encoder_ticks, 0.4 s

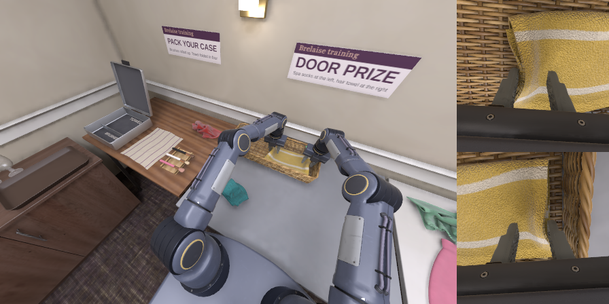R joints -8 75 4 32 -20 69 15, 708 -87 861, 12 10 -99, -1 -99 -11, 36. L joints -4 75 11 32 -27 70 13, 711 103 861, 12 -11 -99, -3 -99 11, 36. Torso joints 506. Base. Camera 45 39 1519, 59 33 -74, 49 -87 0
1962,2903,2097,2415,1815,2830,2220,36,1999,2903,2176,2407,1743,2845,2193,36,506,0,0,2048

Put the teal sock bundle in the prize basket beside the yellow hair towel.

1938,2725,2092,2640,1817,2794,2267,36,2003,2721,2206,2640,1720,2818,2267,66,506,0,0,2048
